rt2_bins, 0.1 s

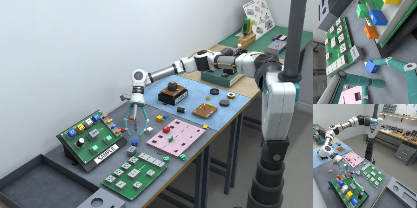R 650 -128 63, 1 71 -70, 0 -70 -71, 53, tips 0 41 169, 25 14 200, -25 14 199. Base. Camera 366 1319 1118, 10 -85 -52, -99 -11 -2

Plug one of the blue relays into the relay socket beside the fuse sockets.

0 127 133 123 128 128 135 178 128 128 128 128 128 128 128 128 128 128 128 128
